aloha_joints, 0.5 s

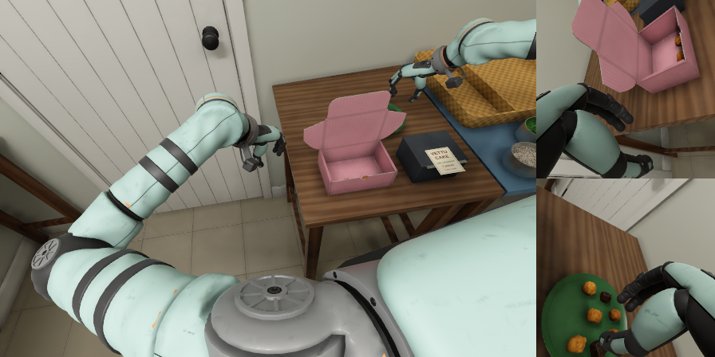R joints 64 78 -68 103 88 -43 22, 543 -278 131, 8 -2 -100, 83 56 5, 36, tips 13 15 104, 18 64 105, 3 64 106. L joints 51 62 -42 119 95 -73 15, 450 142 152, 8 4 -100, -42 91 0, 40, tips 12 -13 104, 18 -65 105, 4 -66 105. Torso joints 256. Base. Camera 50 226 614, 59 -11 -80, -30 -95 -9
[0.887, 1.074, -0.742, 2.079, 1.654, -1.274, 0.258, 0.49, 0.012, -0.013, 0.104, 0.018, -0.065, 0.105, 0.004, -0.066, 0.105, 1.121, 1.358, -1.184, 1.796, 1.527, -0.747, 0.381, 0.44, 0.013, 0.015, 0.104, 0.018, 0.064, 0.105, 0.003, 0.064, 0.106, 0.256, 0.000, 0.000, 0.000]

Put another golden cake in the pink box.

[0.885, 1.074, -0.741, 2.082, 1.652, -1.273, 0.258, 0.49, 0.012, -0.013, 0.104, 0.018, -0.066, 0.105, 0.004, -0.066, 0.105, 1.196, 1.005, -1.220, 1.292, 1.460, -0.821, 0.470, 0.45, 0.013, 0.015, 0.104, 0.018, 0.064, 0.105, 0.003, 0.064, 0.105, 0.256, 0.000, 0.000, 0.000]
